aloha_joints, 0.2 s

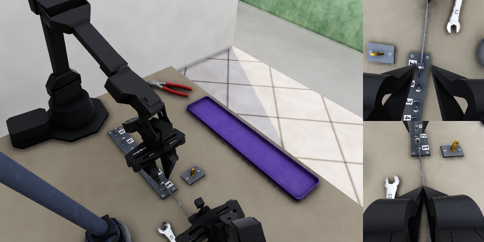R joints 65 11 128 82 15 75, 193 -50 30, 1 66 -75, 100 6 7, 0. L joints 71 12 109 6 51 169, 176 76 57, -2 -17 -98, -98 -18 6, 26. Camera -9 -328 671, 37 62 -69, 86 -52 0
[1.245, 0.205, 1.895, 0.101, 0.886, 2.946, 0.39, 1.141, 0.200, 2.227, 1.428, 0.269, 1.301, 0.00]

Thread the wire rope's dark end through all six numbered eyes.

[1.245, 0.201, 1.944, 0.080, 0.846, 2.930, 0.31, 1.151, 0.218, 2.199, 1.411, 0.267, 1.325, 0.00]
